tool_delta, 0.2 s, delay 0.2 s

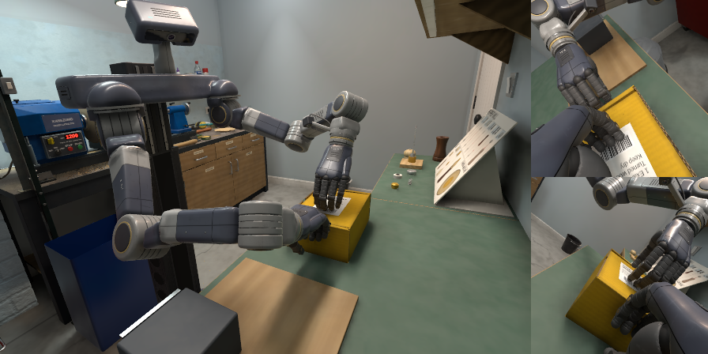R 68 335 522, 22 91 35, 48 -42 78, 24, tips 15 27 125, 21 66 125, 4 66 126, -13 67 122, -28 69 109. L 142 282 644, 2 98 18, 51 -17 84, 56, tips 15 -11 124, 21 -82 125, 4 -83 126, -12 -82 121, -28 -85 109. Base. Camera 388, -2 32 95, 100 6 0

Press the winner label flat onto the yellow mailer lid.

R499499500500500500499t500500500i500500500m500500499r500500500l500500500 L501529494499501500504t500500500i500501500m500494500r500500500l500500500 B500500500
